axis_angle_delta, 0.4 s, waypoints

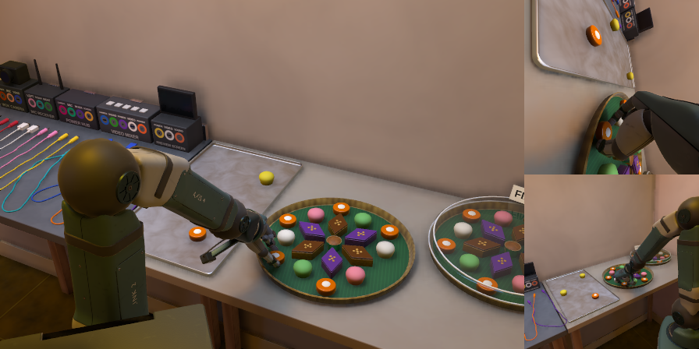R 369 -303 23, -8 -48 -87, 99 -17 0, 18, tips 16 24 124, 15 70 125, 7 44 68. Base. Camera -579 -85 849, 82 -17 -54, -22 -97 -3

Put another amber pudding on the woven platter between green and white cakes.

position: 0.0 0.0 -0.2; gripper: 2.6; thumb: 0.0 -0.5 0.0; index: 0.0 0.5 0.0; middle: 0.0 0.0 0.0
base: 0.0 0.0 0.0
